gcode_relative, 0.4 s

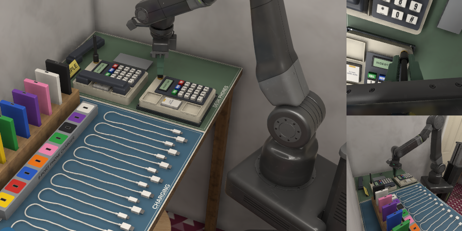R 523 31 67, 0 0 -100, 68 -73 0, 17. Base. Camera -466 1027 1013, 53 -57 -63, -71 -70 3

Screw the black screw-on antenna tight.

G91 G1 X0.0 Y0.0 Z0.0 A-0.1 B0.0 C-50.2 S10.5
